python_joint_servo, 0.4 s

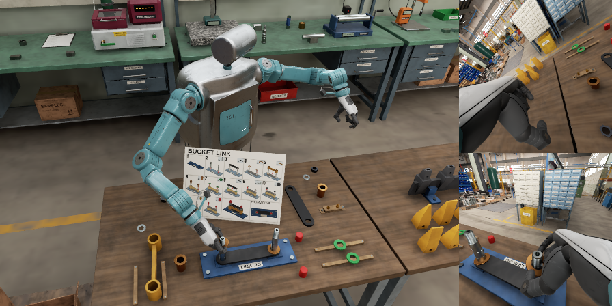R joints 20 54 -4 85 70 -48 33, 565 -444 117, 29 57 -77, 89 -45 0, 26, tips 17 19 106, 16 75 107, 7 45 64. L joints 68 62 -41 112 63 -86 35, 521 322 272, 0 0 -100, -100 7 0, 33, tips 15 -14 109, 15 -80 110, 7 -44 74. Torso joints 307. Base. Camera 1123 -939 1118, -58 53 -62, 67 75 2
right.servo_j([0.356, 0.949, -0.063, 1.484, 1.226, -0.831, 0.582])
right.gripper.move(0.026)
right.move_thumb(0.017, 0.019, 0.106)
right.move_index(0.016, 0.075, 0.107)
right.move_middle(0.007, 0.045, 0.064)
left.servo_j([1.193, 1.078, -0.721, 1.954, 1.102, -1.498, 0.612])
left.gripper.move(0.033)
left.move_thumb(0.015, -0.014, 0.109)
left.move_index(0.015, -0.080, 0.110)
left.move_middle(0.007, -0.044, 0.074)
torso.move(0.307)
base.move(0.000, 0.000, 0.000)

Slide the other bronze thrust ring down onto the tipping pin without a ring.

right.servo_j([0.360, 0.939, -0.071, 1.475, 1.219, -0.824, 0.578])
right.gripper.move(0.011)
right.move_thumb(0.016, 0.022, 0.106)
right.move_index(0.016, 0.071, 0.106)
